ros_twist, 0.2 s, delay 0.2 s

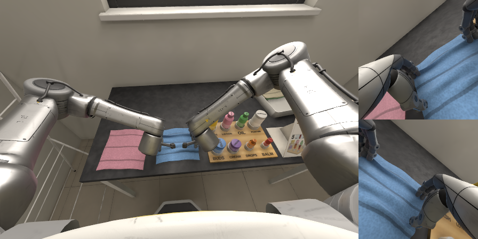R 484 -113 33, 1 0 -100, 100 2 1, 55, tips 13 16 134, 25 87 135, 7 86 135, -12 86 132. L 483 76 34, 1 1 -100, -100 -2 -1, 66, tips 12 -11 134, 25 -93 135, 7 -92 135, -11 -92 131. Base. Head -4 52. Camera 131 -5 691, 61 -4 -79, -7 -100 0

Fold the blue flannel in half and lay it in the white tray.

right_twist: {linear: {x: 0.000, y: 0.000, z: 0.000}, angular: {x: 0.00, y: -0.04, z: 0.00}}
right_gripper: {position: 0.045}
right_thumb: {thumb_x: 0.002, thumb_y: 0.005, thumb_z: 0.000}
right_index: {index_x: 0.000, index_y: 0.002, index_z: 0.000}
right_middle: {middle_x: 0.000, middle_y: 0.009, middle_z: 0.000}
right_ring: {ring_x: 0.000, ring_y: -0.014, ring_z: 0.000}
left_twist: {linear: {x: 0.008, y: 0.000, z: 0.001}, angular: {x: 0.00, y: -0.04, z: -0.04}}
left_gripper: {position: 0.054}
left_thumb: {thumb_x: 0.005, thumb_y: -0.026, thumb_z: 0.003}
left_index: {index_x: 0.000, index_y: 0.019, index_z: 0.000}
left_middle: {middle_x: 0.000, middle_y: 0.016, middle_z: 0.001}
left_ring: {ring_x: 0.000, ring_y: 0.013, ring_z: 0.000}
cmd_vel: {linear: {x: 0.000, y: 0.000}, angular: {z: 0.00}}
head: {pan: 0.00, tilt: 0.00}
